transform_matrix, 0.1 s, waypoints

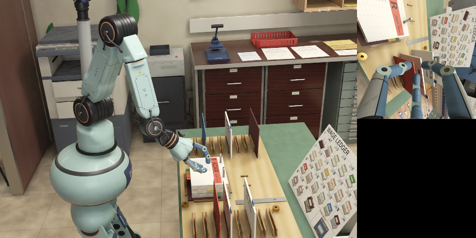R 404 -196 217, 70 5 -72, 58 -63 52, 25, tips 0 -21 147, 18 10 147, -18 10 146. Base. Camera 309 -1528 1058, 1 90 -44, 100 -4 -5
matrix: 0.421 0.582 0.696 0.404 0.778 -0.626 0.052 -0.196 0.466 0.520 -0.716 0.217; gripper: 0.025; thumb: 0.000 -0.021 0.147; index: 0.018 0.010 0.147; middle: -0.018 0.010 0.146
base: 0.000 0.000 0.000

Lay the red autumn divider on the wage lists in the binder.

matrix: 0.589 0.577 0.566 0.414 0.753 -0.646 -0.125 -0.223 0.294 0.500 -0.815 0.228; gripper: 0.026; thumb: 0.000 -0.020 0.147; middle: -0.018 0.011 0.146
base: 0.001 0.000 0.000
